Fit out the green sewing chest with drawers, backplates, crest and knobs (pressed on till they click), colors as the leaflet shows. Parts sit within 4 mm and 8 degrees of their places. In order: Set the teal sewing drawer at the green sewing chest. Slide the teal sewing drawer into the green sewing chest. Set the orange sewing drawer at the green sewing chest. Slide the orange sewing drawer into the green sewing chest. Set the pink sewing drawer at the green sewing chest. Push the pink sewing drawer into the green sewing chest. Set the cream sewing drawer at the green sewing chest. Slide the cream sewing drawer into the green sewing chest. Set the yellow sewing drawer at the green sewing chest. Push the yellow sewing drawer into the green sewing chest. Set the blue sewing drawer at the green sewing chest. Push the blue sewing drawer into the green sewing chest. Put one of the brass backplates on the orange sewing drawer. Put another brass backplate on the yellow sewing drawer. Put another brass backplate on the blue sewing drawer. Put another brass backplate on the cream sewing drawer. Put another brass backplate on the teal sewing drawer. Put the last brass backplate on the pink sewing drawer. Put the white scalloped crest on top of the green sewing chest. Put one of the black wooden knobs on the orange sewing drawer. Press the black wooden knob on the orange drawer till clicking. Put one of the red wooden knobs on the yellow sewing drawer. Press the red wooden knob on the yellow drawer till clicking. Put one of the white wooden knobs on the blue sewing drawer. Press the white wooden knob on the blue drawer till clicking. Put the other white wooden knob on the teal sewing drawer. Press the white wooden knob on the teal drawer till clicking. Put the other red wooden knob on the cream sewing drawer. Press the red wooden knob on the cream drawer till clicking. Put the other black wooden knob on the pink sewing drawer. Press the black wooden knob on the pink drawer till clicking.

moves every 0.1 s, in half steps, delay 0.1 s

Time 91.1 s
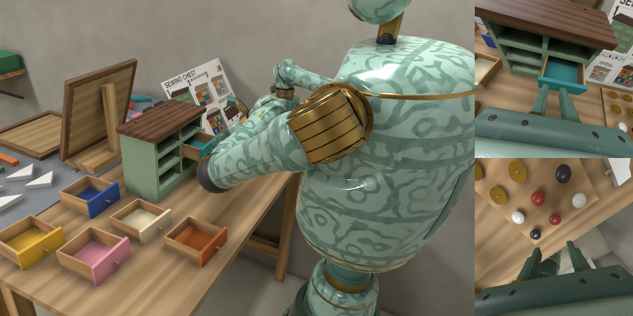C529 R551654572505599488581504559050e616612555 L494643516432565533544500590023e497617434

L495552530
L468530531
L447506532
L437496530
L435496529
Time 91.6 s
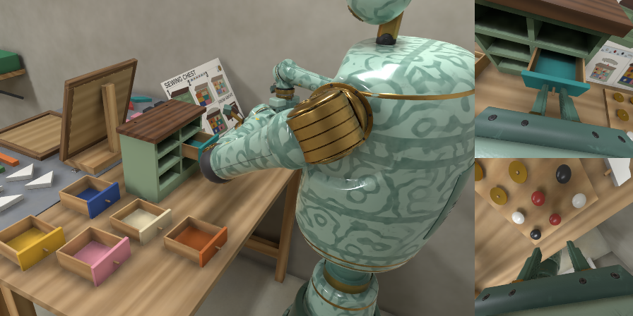C529 R551654572505599488581504559050e616612555 L485650524431565533544501590023e496611439

L449496524
L463496518
L472496512
L477498509
L486498507
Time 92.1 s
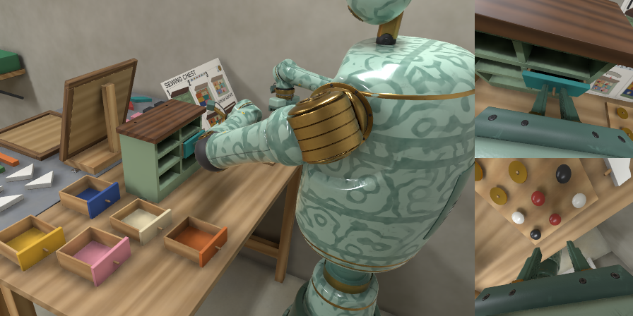C529 R551654572505599488581504559050e616612555 L475650529432565533544500590023e494607441

L495498503
L498498500
hold
L501498496502500500508
L522496487
L544494474
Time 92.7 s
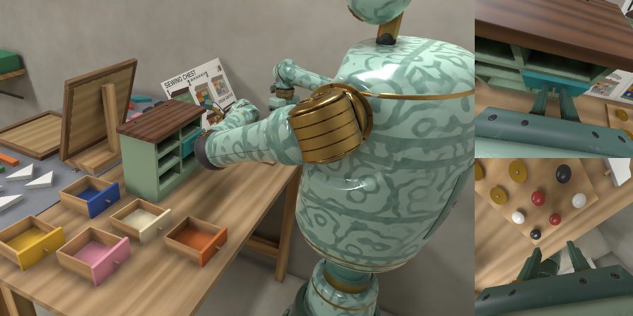C529 R551654572505599488581504559050e616612555 L475649528432565534544500590031e493607440

L549500444498502500500
L540508415498504500500e479538435
L527518400e475538420
L518522393
L512524392498500500500
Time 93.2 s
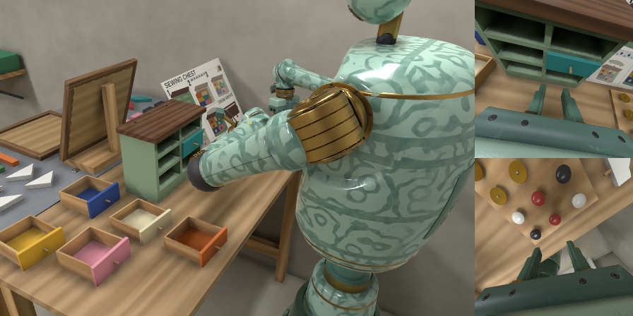C529 R551654572505599488581504559050e616612554 L485651509433565535546500589031e489617423

L510524393
L508524393498500500500
L508524391498502500500
L508524393
L508524391499500498500
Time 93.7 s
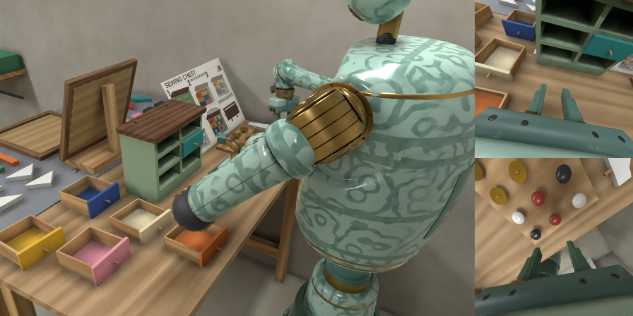C529 R551654572505599487581504559050e616612554 L487657482434566536548500588031e485622398

L512526392499502498500e488488406
L512524400
L509518420498502500500
L510512441
L506506468
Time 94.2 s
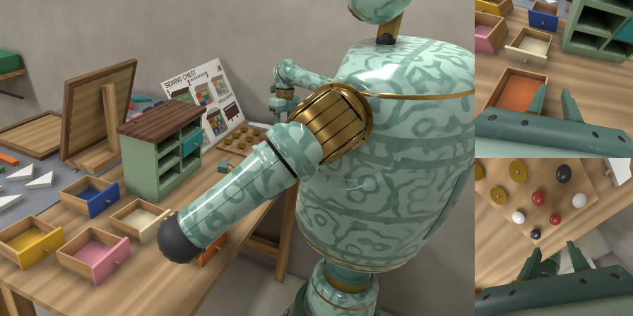C529 R551654572505599488581504559050e616612555 L490662457435567537549500587031e483618378

hold
L500500498
hold
hold
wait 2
L500518500
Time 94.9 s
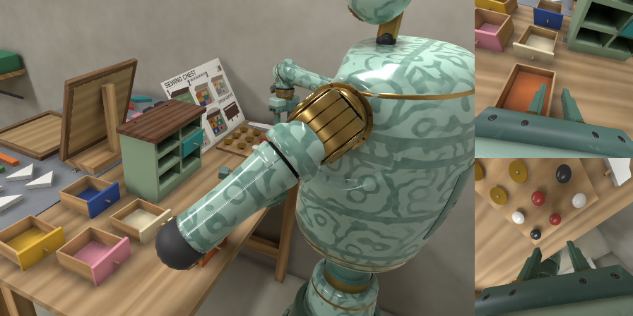C529 R551654572505599488581504559050e616612555 L490663454435567537549500587031e483618376

L502536500
L502544499
L502544499
L500540498
L500532498
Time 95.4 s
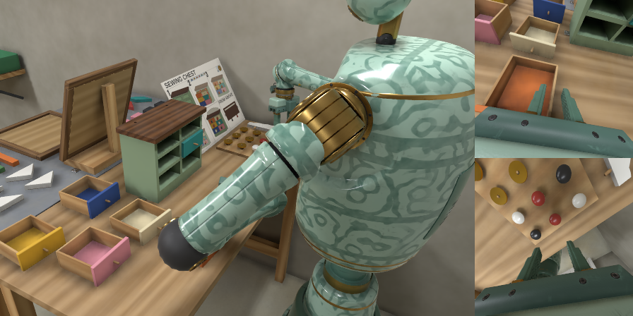C529 R551654572505599488581504559050e616612555 L491673454435567536549500587031e485620377

L502518500
L502506500
hold
L500498498500502500470
hold
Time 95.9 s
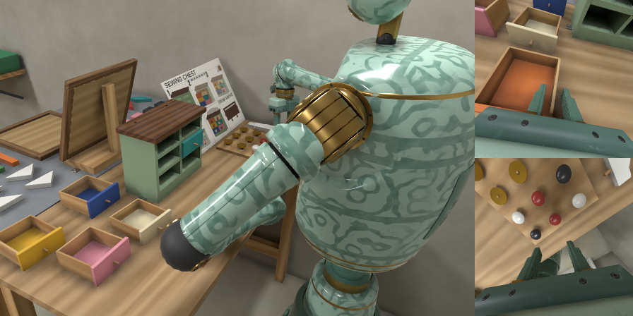C529 R551654572505599488581504559050e616612555 L491676454435567537549500587031e485620378

hold
hold
hold
hold
L499474506500498500500e494496507
L497448514500496502500
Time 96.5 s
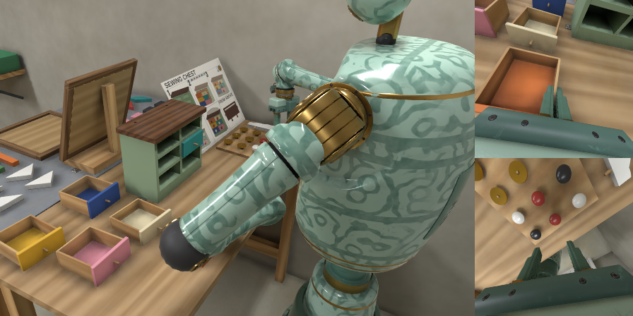C529 R551654572505599488581504559050e616612555 L491674455436567537549500587004e484620378

L493432537497494503500
L489430561499494504500
L487432577
L485436585501496502500
L484438589
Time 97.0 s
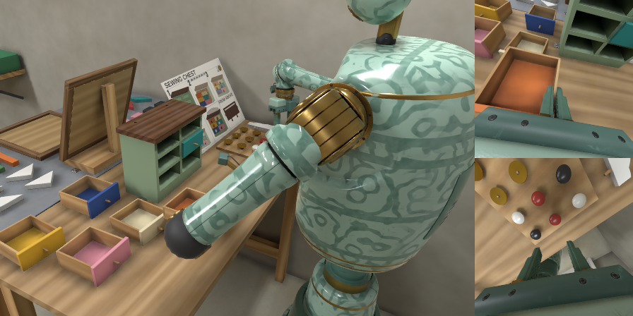C529 R551654572505599488581504559050e616612555 L488657471433566534546501589004e486623392

L484442589501498502500e504496585
L484442589e501486587
L484444589502498500500e502480585
L485448587
L483450584502500500500
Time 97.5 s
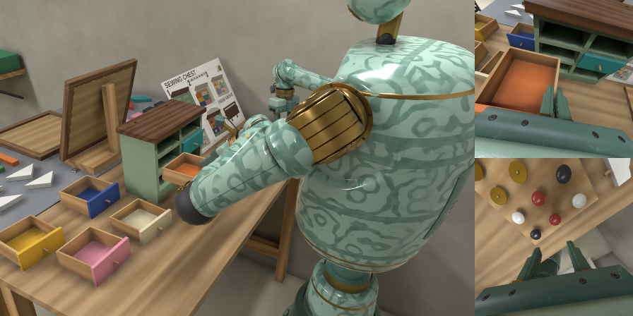C529 R551654572505599488581504559050e616612554 L483642495432565533544501590004e487620414

L487460569
L490470549
L494484523
hold
L500498498502500500500
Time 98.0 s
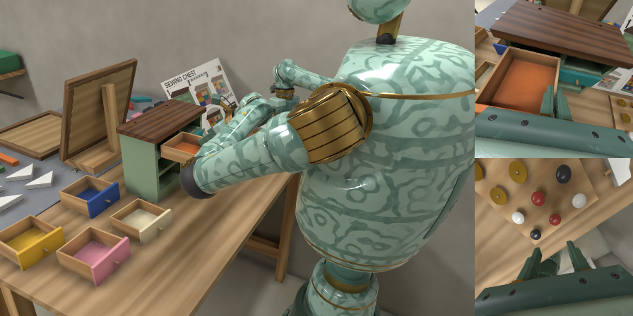C529 R551654572505599488580504559050e616612554 L481636506432565533544500590004e487615424

hold
hold
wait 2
L493500504
L484500508502500500500
L479498509
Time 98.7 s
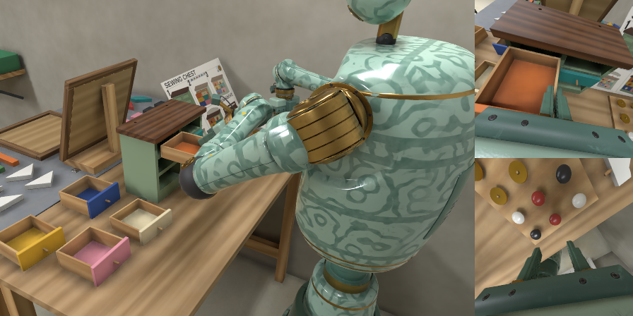C529 R551654572505599488581504559050e616612554 L480636507432565534544500590004e486614424

L482498508
L491498504
hold
hold
L479500509
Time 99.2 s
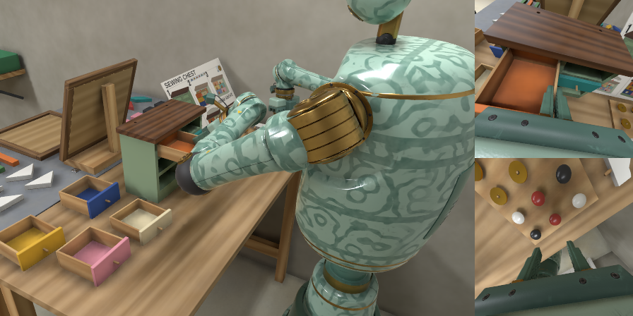C529 R551654572505599488581504559050e616612554 L477636508432564534544499590004e485612424

L460500519
L453500521
L458500519
L475500510
L491500504502502500518
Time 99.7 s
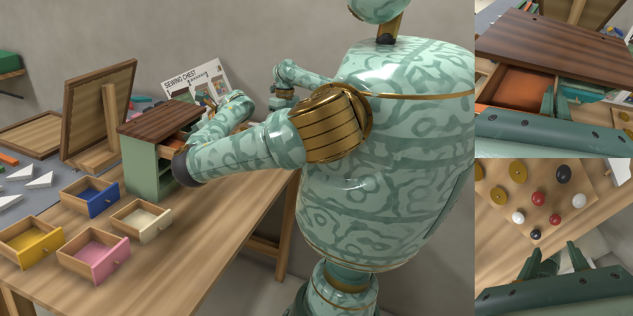C529 R551654572505599488581504559050e616612554 L467636513431564534544499590004e482607426

hold
hold
hold
L505494497
L516476492498500500500
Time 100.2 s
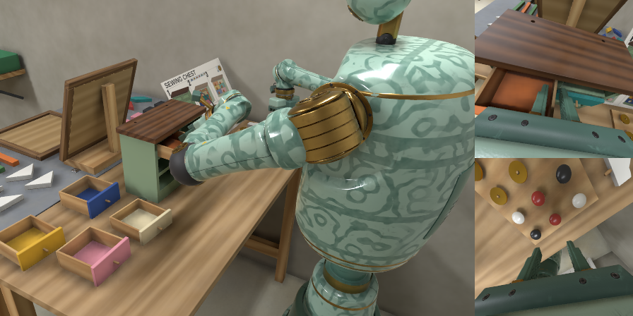C529 R551654572505599488581504559050e616612554 L467636513431564535544499590022e482607425

L531458483
L547450468498498500500
L555454452
L558474434e520544476
L554500423e524554461
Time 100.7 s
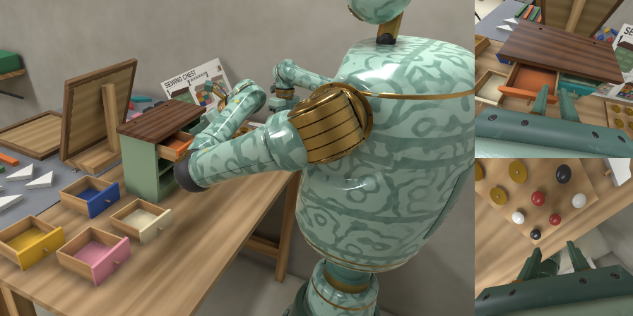C529 R551654572505599487581504559050e616612554 L479626503432565534544499590022e485613423

L529536431
L499562452
L465554483
L444528511
L434508527
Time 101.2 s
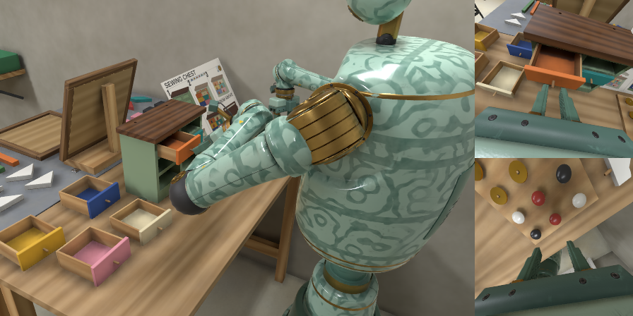C529 R551654572505599488581504559050e616612555 L476636494431564533544500590022e482615413

L433498531
L498500500500500500500
hold
hold
hold
